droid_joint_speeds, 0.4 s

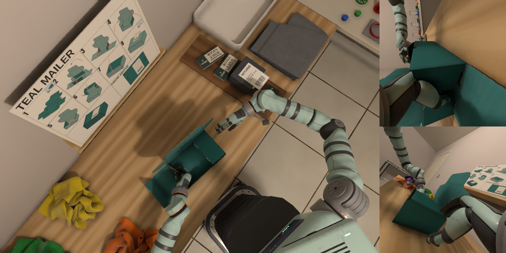R joints 35 54 -26 92 143 -63 -44, 500 -163 90, -1 62 -78, 34 74 58, 54, tips 13 5 105, 17 72 106, 4 72 105. L joints 43 52 -52 117 44 -46 -15, 504 95 22, 69 2 -73, -4 100 -1, 0, tips 11 -32 103, 17 -42 105, 2 -41 105. Torso joints 197. Base. Camera 429 102 1197, 16 -15 -98, -66 -75 0

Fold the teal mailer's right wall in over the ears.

[0.05, -0.03, -0.06, 0.04, -0.06, 0.05, 0.08, 0.46, 0.000, 0.002, 0.000, 0.000, -0.006, -0.002, 0.000, -0.004, 0.000, 0.00, 0.00, 0.00, 0.00, 0.00, 0.00, 0.00, 1.00, 0.000, 0.000, 0.000, 0.000, 0.000, 0.000, 0.000, 0.000, 0.000, 0.000, 0.000, 0.000, 0.000]
